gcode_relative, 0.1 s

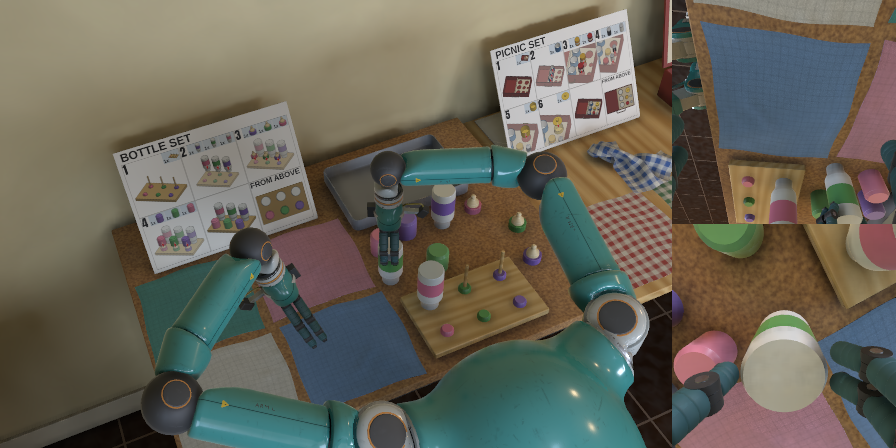R 561 -46 114, 0 -1 -100, -87 50 0, 61, tips 0 -39 145, 12 39 147, -12 39 147. L 435 219 192, -1 -31 -95, 100 -1 0, 126, tips 0 75 145, 12 -74 147, -12 -74 147. Base. Camera -443 486 1405, 63 -26 -73, -43 -90 -6

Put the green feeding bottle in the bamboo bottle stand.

T1 G91 G1 X-0.3 Y0.3 Z-5.7 A0.0 B0.0 C0.0 S69.3
